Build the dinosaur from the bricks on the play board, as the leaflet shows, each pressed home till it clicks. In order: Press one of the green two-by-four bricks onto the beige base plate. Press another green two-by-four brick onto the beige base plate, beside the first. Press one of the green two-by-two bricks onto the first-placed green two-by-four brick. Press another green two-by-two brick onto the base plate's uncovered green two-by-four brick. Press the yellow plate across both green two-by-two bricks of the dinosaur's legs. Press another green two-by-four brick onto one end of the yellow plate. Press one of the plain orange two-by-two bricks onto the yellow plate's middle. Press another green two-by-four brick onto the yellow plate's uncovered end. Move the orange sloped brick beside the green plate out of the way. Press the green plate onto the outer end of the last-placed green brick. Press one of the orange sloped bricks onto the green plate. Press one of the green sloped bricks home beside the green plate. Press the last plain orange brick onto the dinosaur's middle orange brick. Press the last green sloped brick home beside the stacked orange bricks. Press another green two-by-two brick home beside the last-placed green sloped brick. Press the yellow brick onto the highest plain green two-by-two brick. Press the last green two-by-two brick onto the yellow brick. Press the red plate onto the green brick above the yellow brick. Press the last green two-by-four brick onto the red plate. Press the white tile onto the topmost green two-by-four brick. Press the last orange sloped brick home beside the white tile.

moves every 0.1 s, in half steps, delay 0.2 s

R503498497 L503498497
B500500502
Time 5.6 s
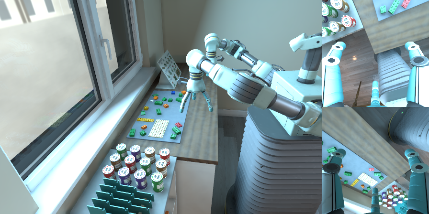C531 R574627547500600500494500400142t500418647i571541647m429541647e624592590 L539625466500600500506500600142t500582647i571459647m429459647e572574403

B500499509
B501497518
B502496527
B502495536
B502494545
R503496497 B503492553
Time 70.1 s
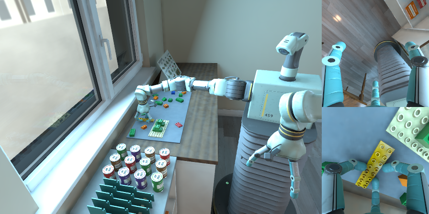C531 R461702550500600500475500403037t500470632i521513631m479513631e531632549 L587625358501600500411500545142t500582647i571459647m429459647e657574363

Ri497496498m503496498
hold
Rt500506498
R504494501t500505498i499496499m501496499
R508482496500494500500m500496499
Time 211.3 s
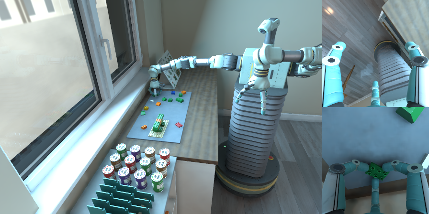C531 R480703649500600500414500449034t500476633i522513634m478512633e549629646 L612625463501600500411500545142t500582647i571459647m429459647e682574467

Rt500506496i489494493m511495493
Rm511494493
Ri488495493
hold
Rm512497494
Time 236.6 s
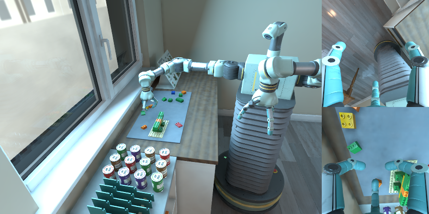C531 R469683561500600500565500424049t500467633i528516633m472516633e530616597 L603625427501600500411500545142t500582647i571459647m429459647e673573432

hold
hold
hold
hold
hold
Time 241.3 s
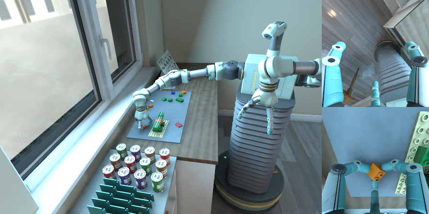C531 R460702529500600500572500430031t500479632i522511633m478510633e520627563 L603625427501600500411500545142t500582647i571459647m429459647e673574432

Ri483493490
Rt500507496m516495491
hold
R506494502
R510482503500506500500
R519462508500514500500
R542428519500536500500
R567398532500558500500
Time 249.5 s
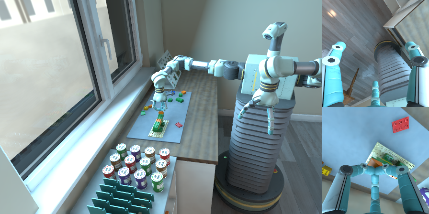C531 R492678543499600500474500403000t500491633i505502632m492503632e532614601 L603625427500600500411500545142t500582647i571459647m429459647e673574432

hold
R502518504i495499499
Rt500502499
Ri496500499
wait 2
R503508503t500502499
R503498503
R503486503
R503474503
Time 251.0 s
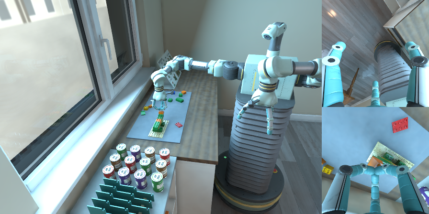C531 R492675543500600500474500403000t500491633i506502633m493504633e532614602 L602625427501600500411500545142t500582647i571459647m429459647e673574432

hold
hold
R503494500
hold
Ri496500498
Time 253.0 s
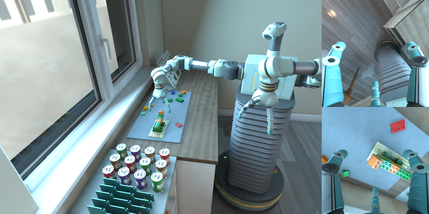C531 R492671543500600500474500403133t500426647i565538647m435538647e532613602 L603625427501600500411500545142t500582647i571459647m429459647e673574432

R509454580500520500500t500505500i491494500m510494500
R512466605500526500500t500505500i490494500m510494500
R514482625500532500500t500506500i490495500m510494500
R515490636500534500500t500507500i490494500m510494500
R515494639500536500500t500508500i490494500m510494500e567496573
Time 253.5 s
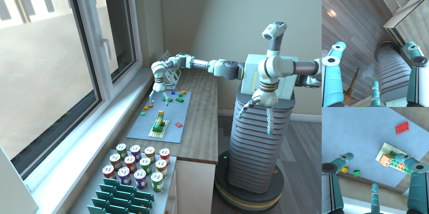C531 R493665555500600500464500407103t500437647i550529647m450529647e537613608 L603625427501600500411500545142t500582647i571459647m429459647e673574432

R516496642500536500500t500508500i490494500m510494500e566502567
R516496642500536500500t500509500i490494500m510494500
R516498642500536500500t500509500i491495500m505497500
R516502642500536500500t500510500i495497500m505497500
R516508642500536500500t500512500i496498500m504498500
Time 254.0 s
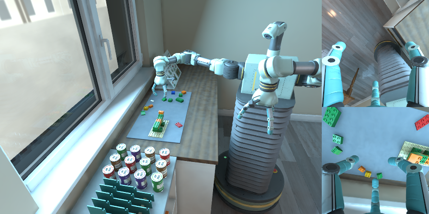C531 R495664581500600500444500417071t500450647i535520647m465520647e550612623 L603625427501600500411500545142t500582647i571459647m429459647e673574432

R516524642502536501500t500501499i497498499m503499499
R516546642502536501500t500505499i491495498m509495498e553524536
R515570634502534501500t500505500i499500500m501499500e546542530 Le493502502
R514592625500532500500t500507499i495497499m505497499e539558522
R513600601500526500500t500503500i504502501m497502501
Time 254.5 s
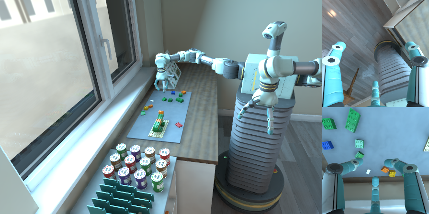C531 R497668608500600500426500433052t500460646i527515646m473516646e562612632 L603625427501600500411500545142t500582647i571459647m429459647e673574432

R510600576500518500500
R508582548
R505560525502506501500
R504536511
hold
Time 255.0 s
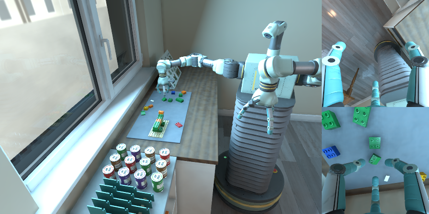C531 R498686624500600499417500443053t500465646i530517647m470517647e568622635 L603625427501600500411500545142t500582647i571459647m429459647e673574432

hold
hold
R503498500
hold
hold
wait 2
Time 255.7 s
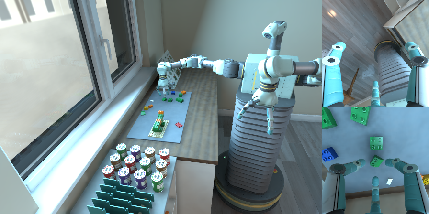C531 R499690625500600500417500444054t500465646i530517647m470517647e569625635 L603625427501600500411500545142t500582647i571459647m429459647e673574432

R504510498500502500500
R504522498
R506536499
R503540500500502500500
R504536501
R503526500
R503514500
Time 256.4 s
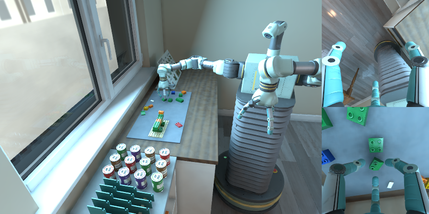C531 R499694624500600500416500445054t500465646i530517647m470517647e569628635 L603625427501600500411500545142t500582647i571459647m429459647e673574432

hold
hold
Rt500504500i496498500m504498500
Rt500511500i489494500m510494500
Rt500511500i489494500m511494500
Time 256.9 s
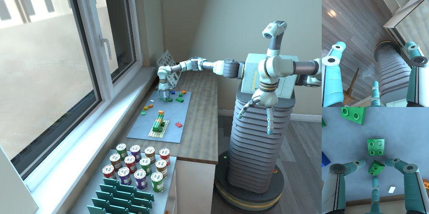C531 R499698624500600500416500446054t500465646i530517647m470517647e569630634 L603625427501600500411500545142t500582647i571459647m429459647e673574432

Rt500511500i493496500m509494500
Rt500503498i494496497m506496497
Rt500507496i486492492m514492492
Rt500512493i478488487m522489487
Rt500514493i477489487m523490487
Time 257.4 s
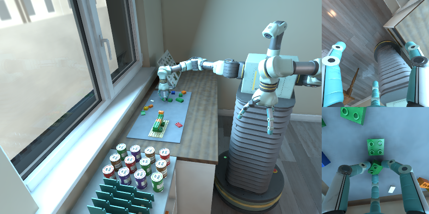C531 R499698624500600500416500446031t500479646i522511647m478511647e568630634 L603625427501600500411500545142t500582647i571459647m429459647e673574432

Rt500513494i477490488
hold
hold
R500480490500486500500i477491488
R499456476500470500500e490478500
R496414448500438500500e483446499
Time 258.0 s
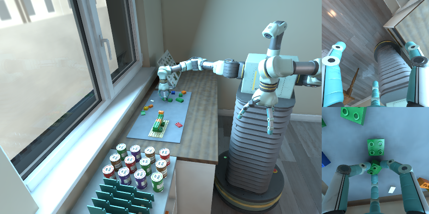C531 R499698624500600500416500446028t500480644i521509646m480509645e569630634 L603625427501600500411500545142t500582647i571459647m429459647e673574432

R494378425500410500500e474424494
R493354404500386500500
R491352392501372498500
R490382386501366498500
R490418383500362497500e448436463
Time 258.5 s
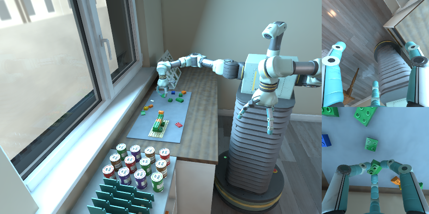C531 R498683615500600500443500418028t500480644i521510646m479509645e566620634 L603625427501600500411500545142t500582647i571459647m429459647e673574432

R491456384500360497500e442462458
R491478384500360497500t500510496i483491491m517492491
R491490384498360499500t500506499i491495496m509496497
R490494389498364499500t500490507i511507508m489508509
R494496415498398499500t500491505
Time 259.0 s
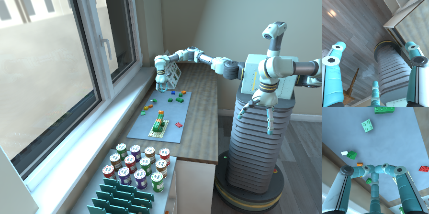C531 R496668596500600501518501402000t500490640i506503638m494502638e557607628 L603626427501600500411500545142t500582647i571459647m429459647e673574432

R498498449500438500500
hold
hold
Rt500499501
hold
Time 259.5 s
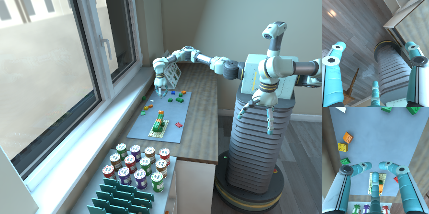C531 R494667579501600501578500438021t500482646i516509646m484509647e550604622 L603626427501600500411500545142t500582647i571459647m429459647e673574432

Rt500498501i502501501m498501500
R503490500t500490500i509506500m491505500
R503480500t500485500i513508500m487508500
R503478503i511507500
R503482503
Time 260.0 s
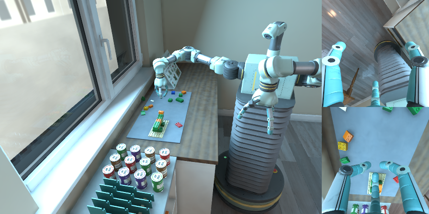C531 R494667578500600501579500438028t500478647i519511647m481511647e550604622 L603625427501600500411500545142t500582647i571459647m429459647e673574432

hold
Rt500499500
hold
hold
hold
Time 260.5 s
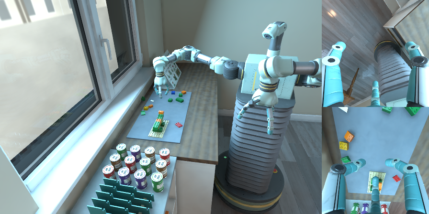C531 R494665579500600501579500438054t500465647i530517647m470518647e550603622 L603625427501600500411500545142t500582647i571459647m429459647e673574432

R499488514499512504500
R493482533500526510500
R481482570499554520500
R474486605497578529500e551522545
R466492633491600536500
R461496649484612541500
R459502658476618545500
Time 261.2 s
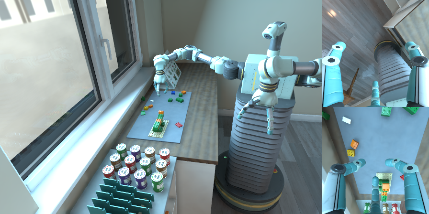C531 R491663586493600501564506423054t500465647i530518647m470518647e554603625 L603625427501600500411500545142t500582647i571459647m429459647e673574432

R458510659470620546500
R458534659465618546500e566606536
R460560653460612545500e556628523
R468592631461594538500e545640508
R475608603468572530500e532632495
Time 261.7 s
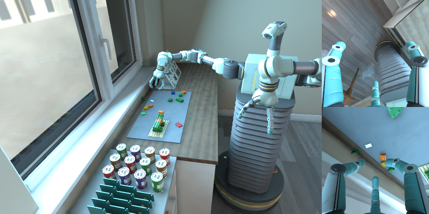C531 R482664614467594502494500400054t500465647i530518647m470518647e568615636 L603625427501600500411500545142t500582647i571459647m429459647e673574432

R485600565479546519500
R493578533488526511500
R498546512
R502522504
hold
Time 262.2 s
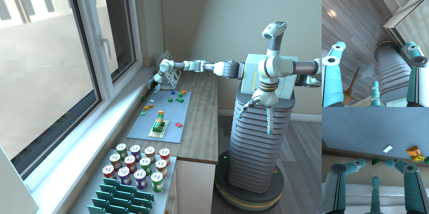C531 R476681633451587503452476416054t500465647i530518647m470518647e575637636 L603625427501600500411500545142t500582647i571459647m429459647e673574432

hold
hold
hold
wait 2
L504502501
Re496504499 L503506503e496510502
